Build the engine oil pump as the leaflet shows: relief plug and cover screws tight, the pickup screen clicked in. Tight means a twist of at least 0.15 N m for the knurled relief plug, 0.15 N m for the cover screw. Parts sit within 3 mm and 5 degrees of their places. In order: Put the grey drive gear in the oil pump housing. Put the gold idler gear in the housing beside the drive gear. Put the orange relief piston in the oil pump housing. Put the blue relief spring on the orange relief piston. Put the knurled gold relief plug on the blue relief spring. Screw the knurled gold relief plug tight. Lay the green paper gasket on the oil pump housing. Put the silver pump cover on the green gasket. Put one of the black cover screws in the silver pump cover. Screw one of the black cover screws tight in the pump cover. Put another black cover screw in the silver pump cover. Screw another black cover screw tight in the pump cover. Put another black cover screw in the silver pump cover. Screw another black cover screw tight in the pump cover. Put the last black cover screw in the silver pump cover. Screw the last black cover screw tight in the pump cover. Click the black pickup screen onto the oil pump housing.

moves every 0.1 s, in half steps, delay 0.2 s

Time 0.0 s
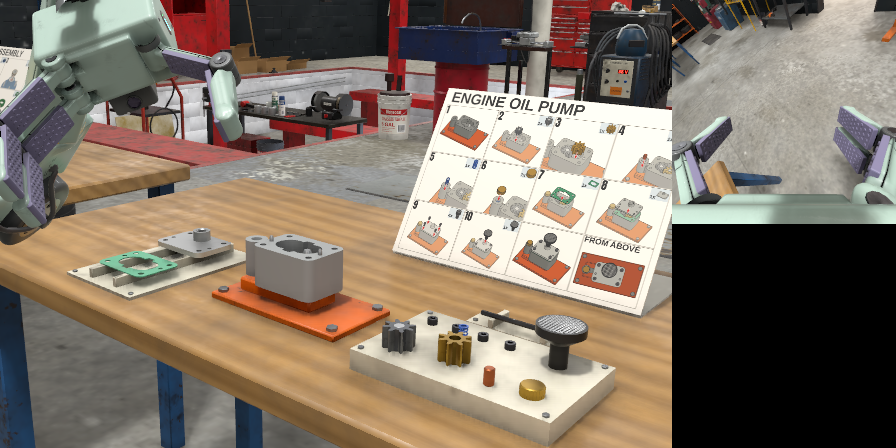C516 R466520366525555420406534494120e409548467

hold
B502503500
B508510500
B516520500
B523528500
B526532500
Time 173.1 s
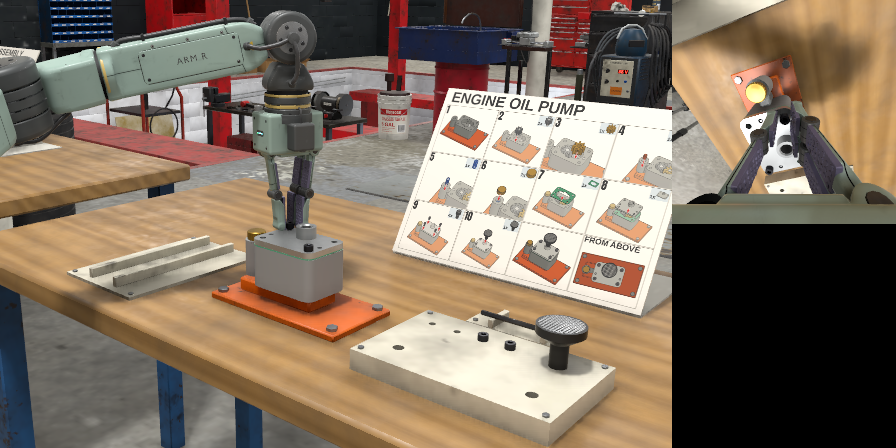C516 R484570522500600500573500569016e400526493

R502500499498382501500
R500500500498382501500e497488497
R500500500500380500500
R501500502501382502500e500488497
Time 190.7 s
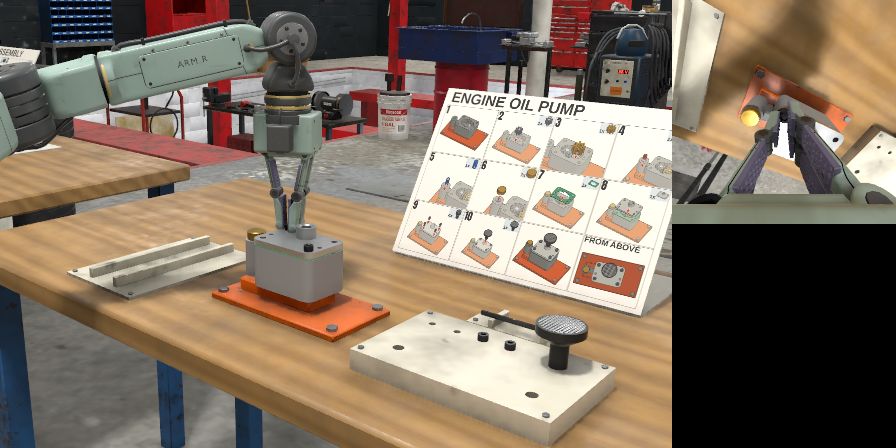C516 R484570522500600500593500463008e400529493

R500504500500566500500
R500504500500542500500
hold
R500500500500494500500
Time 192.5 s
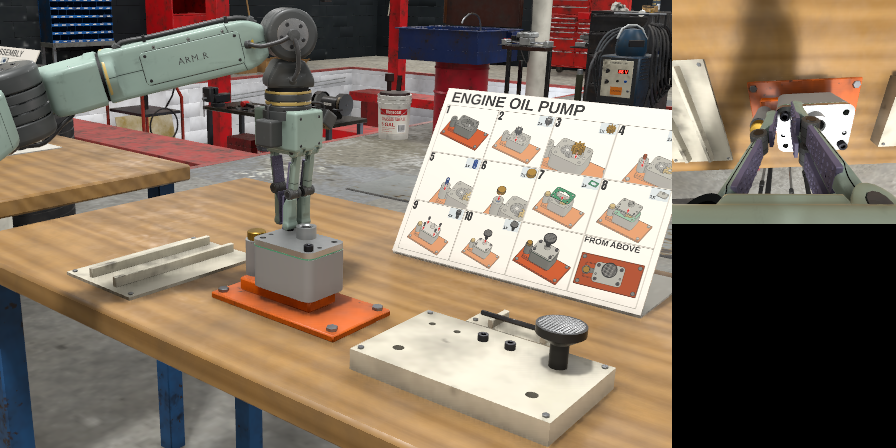C516 R484566522500600500572500431017e401525493

R561480448500432500500e545476492
R569506439498422501500
R572518433500416503500
R572520436501416502500e556498490
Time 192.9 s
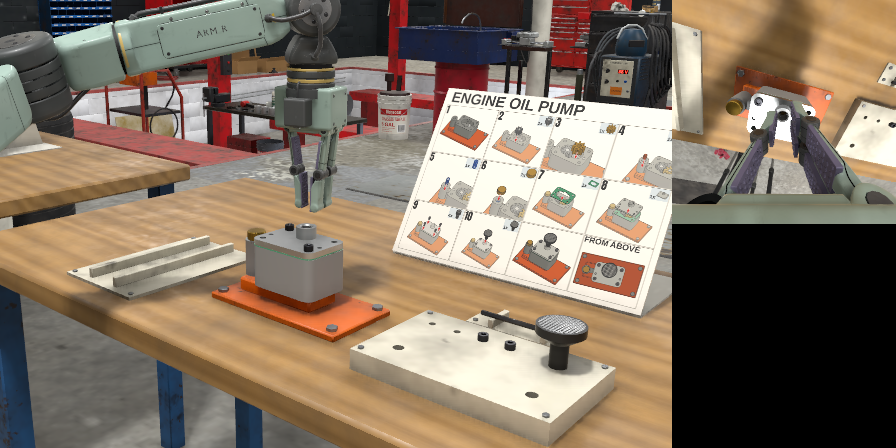C516 R496561512500600500595500469017e410520491

R570518438500416500500e557494487
R572520433500414500500e561494484
R573520435500414500500e562498481
R572518436500416500500e565498478
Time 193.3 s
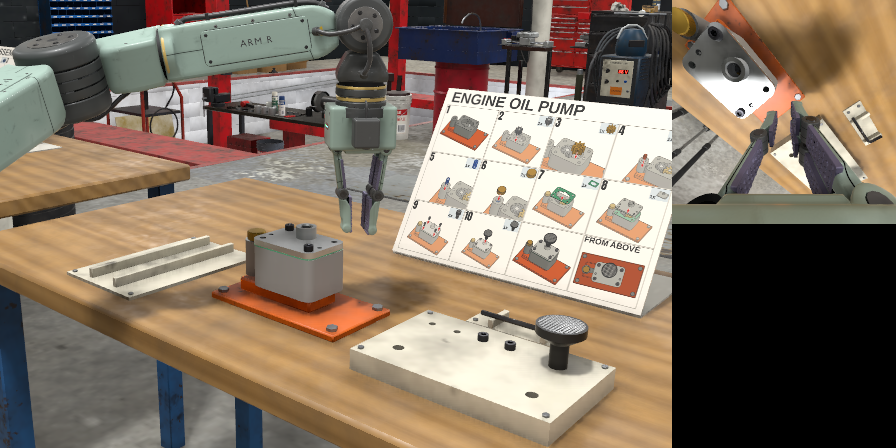C516 R511565498499600500595500530017e423519488

R571518435500414500500e565500475
R571518435500416500500e567500471
R573518435500414500500e570502466
R573518435502414499500e568502463
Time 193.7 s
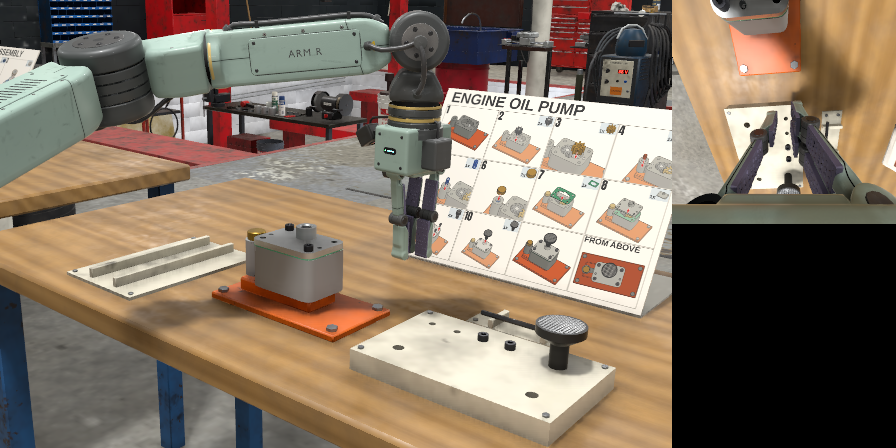C516 R526569484499600500560501580017e437519483

R569522439502420499500e562506462
R561524445500428500500e558510463
R541532462499450498500e536512478
R520538481500474497500
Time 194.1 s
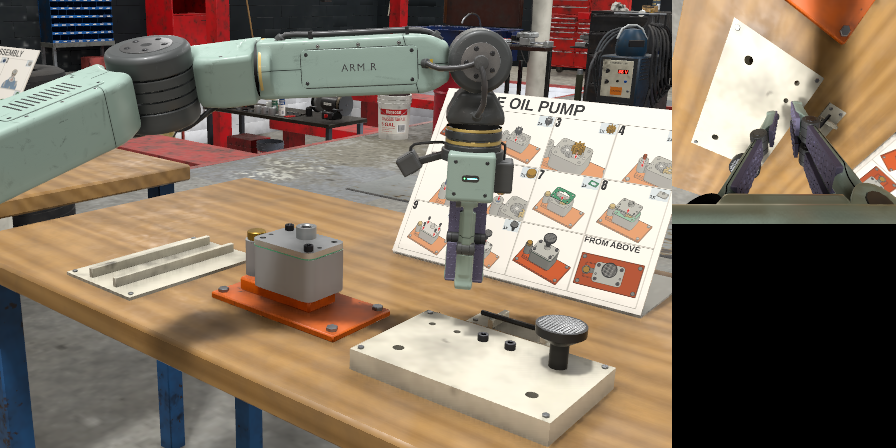C516 R541574471499600500506500600017e452520474

R506528495
R502510499500498500500
hold
hold
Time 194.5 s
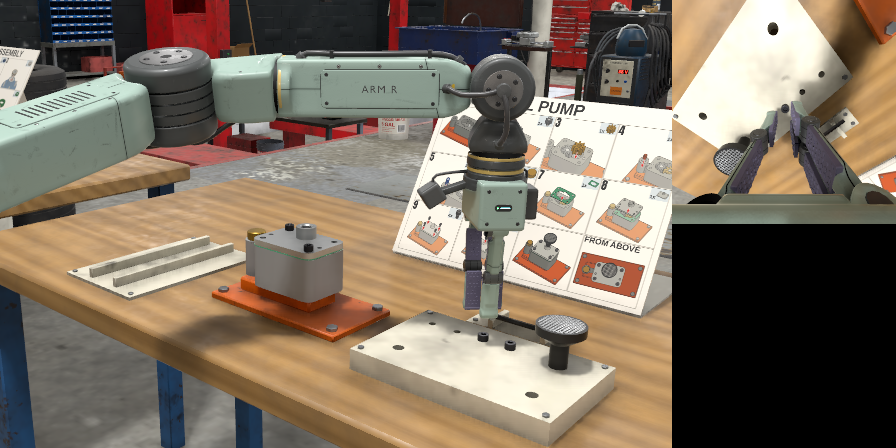C516 R544579468500600500494500600017e454523473

hold
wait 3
R500516503500500500504
R500534503
R501542502
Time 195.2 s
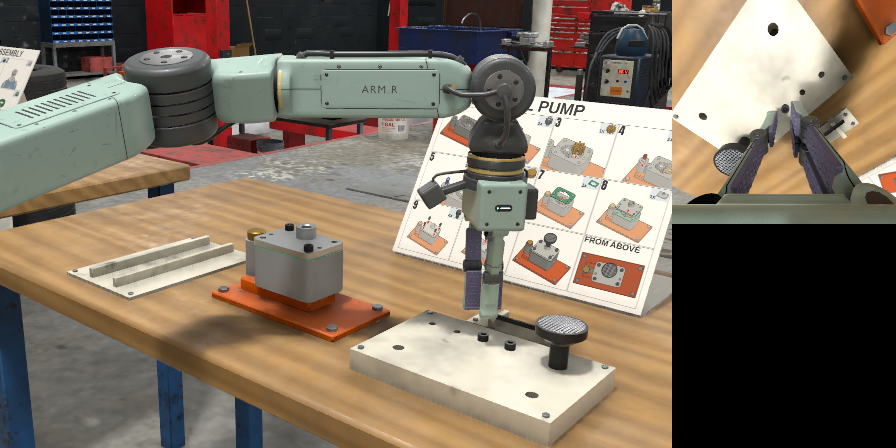C516 R544580469500600500494500600017e454523473

R501538502
R500522500
R500510500
hold
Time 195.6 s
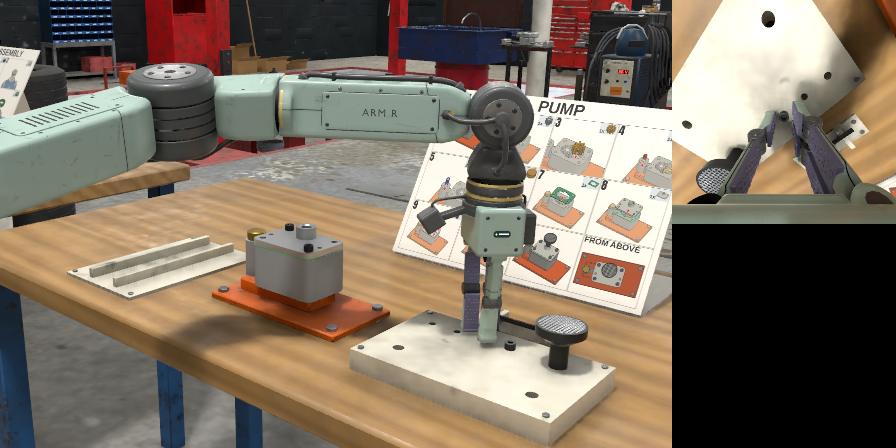C516 R544588469500600500494500600021e454527474

hold
hold
R500500500500500500479
hold
hold
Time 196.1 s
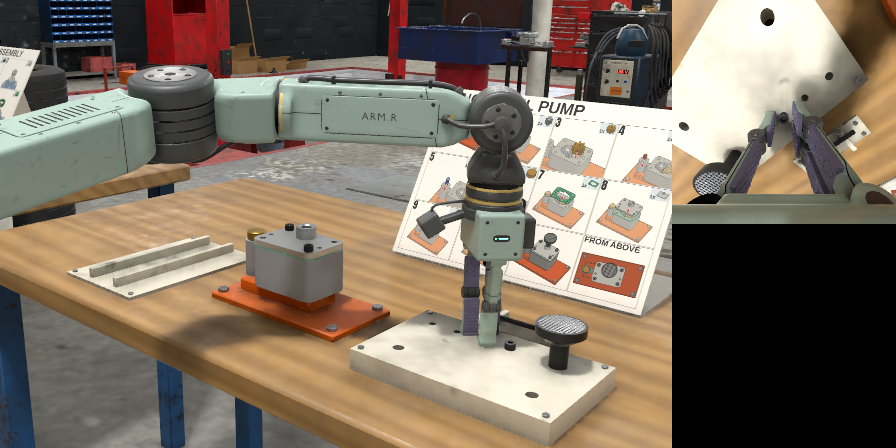C516 R544588469500600500494500600019e454527474

hold
hold
hold
hold
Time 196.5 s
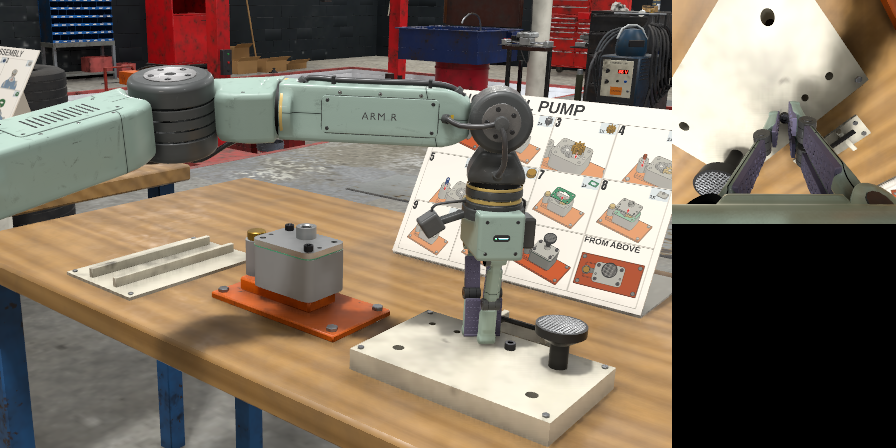C516 R544588469500600500494500600011e454527474

hold
hold
hold
R500478500
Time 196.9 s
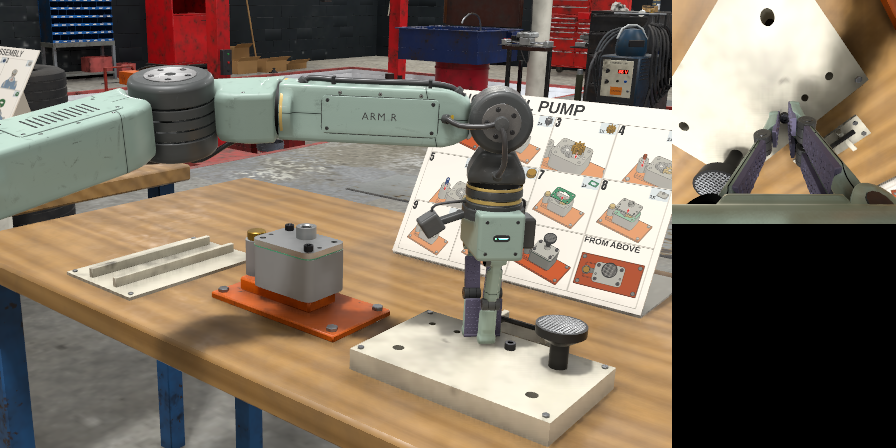C516 R544588469500600500494500600010e454527474

R497452503500496500500e495470497
R485424510500482500500e483454501
R468412521500462500500e469452510
R447430533500438500500e449458523
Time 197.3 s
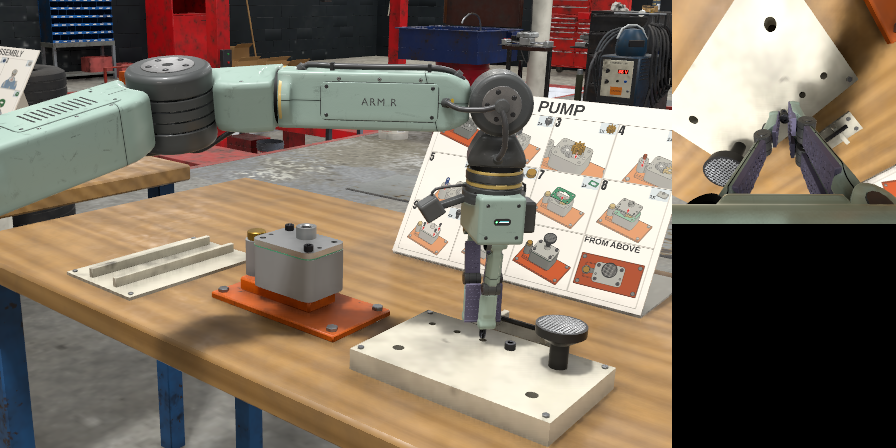C516 R543579470500600500488500599010e452522474

R432458543500420500500e431466533
R425476548498412501500e426470532
R424480549498410501500e427472528
R424480549498408501500e426470524
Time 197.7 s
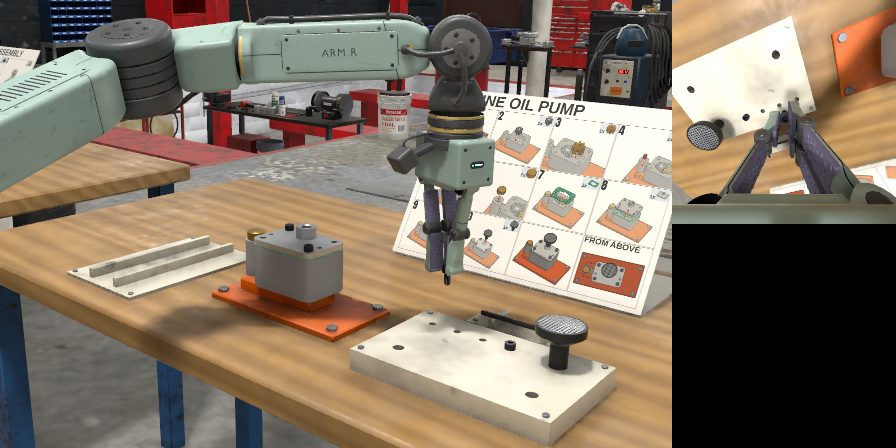C516 R529568478501600501439500580010e439514480

R424480549498410501500e427476521
R424480549498410501500e430494521
R424480549498410501500
R425480548498410501500
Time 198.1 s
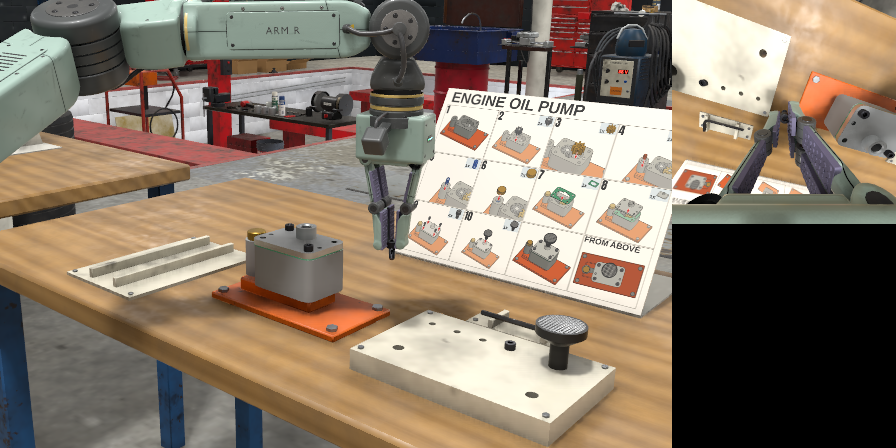C516 R513564488501600500403501525009e423510485

R424480546500410503500e432496512
R423480548500408503500e434500510
R424480549498408501500e434488502
R425480548498410501500e436484498
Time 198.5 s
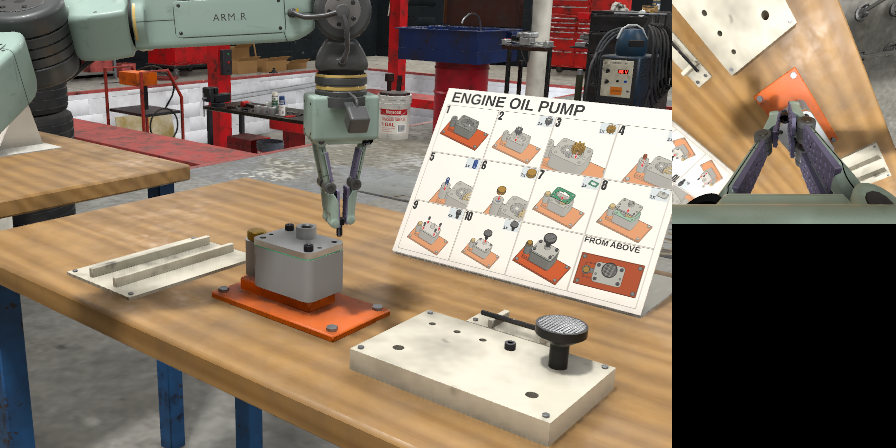C516 R497560498500600500408500460009e408509488

R427482547501412502500e439500501
R429498545501414502500e442506501
R436518542498424501500e446502497
R457536527498448501500
